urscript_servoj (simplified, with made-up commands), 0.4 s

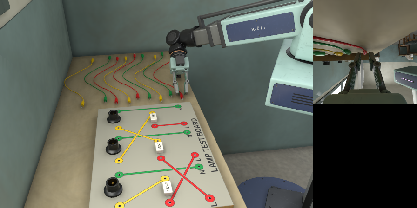R joints 9 70 30 45 42 -106 50, 457 82 -7, -39 72 -57, -88 -48 0, 22. Torso joints 626. Base. Camera 119 967 528, 38 -76 -53, -90 -44 -2
servoj([0.1621, 1.2263, 0.030, 0.045, 0.7376, -1.8572, 0.8796])
rq_move(197)
set_torso([0.626])
set_base([0.000, 0.000, 0.0000])

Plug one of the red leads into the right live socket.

servoj([0.1624, 1.2212, 0.030, 0.045, 0.7348, -1.8524, 0.8759])
